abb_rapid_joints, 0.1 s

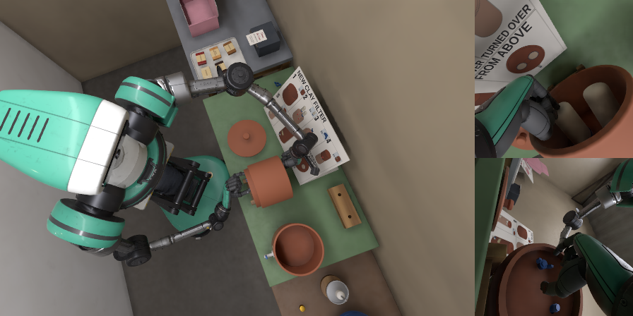R joints 14 19 -51 82 -25 50 -22, 389 123 115, 70 72 6, -64 58 50, 39, tips 15 10 124, 15 83 125, 7 43 74, -10 40 66, -22 39 59. L joints 82 44 -96 67 105 -80 62, 494 227 105, -60 -57 -56, -41 -38 83, 0, tips 21 -44 80, 17 -51 125, 6 -43 74, -10 -40 66, -22 -39 60. Torso joints 278. Base. Camera 498 0 1191, -17 18 -97, 92 38 -9
T_ROB_R: MoveAbsJ [14.4,18.6,-50.6,81.6,-24.5,50.1,-21.7], vmax, fine, tool0;
T_ROB_R: g_MoveTo 38.7;
T_ROB_R: Set_thumb [14.8,9.6,124.3];
T_ROB_R: Set_index [14.9,83.3,125.1];
T_ROB_R: Set_middle [6.5,43.3,74.3];
T_ROB_R: Set_ring [-9.9,40.3,65.8];
T_ROB_R: Set_little [-21.6,39.5,59.1];
T_ROB_L: MoveAbsJ [81.7,44.5,-95.7,66.7,104.6,-80.0,62.2], vmax, fine, tool0;
T_ROB_L: g_MoveTo 0.0;
T_ROB_L: Set_thumb [20.7,-44.4,80.4];
T_ROB_L: Set_index [16.7,-50.9,125.4];
T_ROB_L: Set_middle [6.3,-43.4,74.2];
T_ROB_L: Set_ring [-9.9,-39.8,66.3];
T_ROB_L: Set_little [-22.0,-39.1,60.1];
Set_torso [277.9];
Set_base [0.0,0.0,0.0];

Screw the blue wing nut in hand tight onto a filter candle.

T_ROB_R: MoveAbsJ [13.3,19.8,-50.3,83.4,-24.4,50.0,-21.9], vmax, fine, tool0;
T_ROB_R: g_MoveTo 38.8;
T_ROB_R: Set_thumb [14.8,9.7,124.8];
T_ROB_R: Set_index [15.0,83.1,125.5];
T_ROB_R: Set_middle [6.5,43.5,73.6];
T_ROB_R: Set_ring [-9.9,40.2,65.8];
T_ROB_R: Set_little [-21.4,39.5,59.2];
T_ROB_L: MoveAbsJ [81.7,44.6,-95.7,67.0,104.6,-80.0,62.4], vmax, fine, tool0;
T_ROB_L: Set_thumb [20.6,-44.6,80.4];
T_ROB_L: Set_index [15.9,-53.3,124.9];
T_ROB_L: Set_middle [6.4,-43.3,74.8];
T_ROB_L: Set_ring [-9.8,-39.8,66.2];
T_ROB_L: Set_little [-22.4,-38.3,60.3];
Set_base [0.0,0.1,0.0];
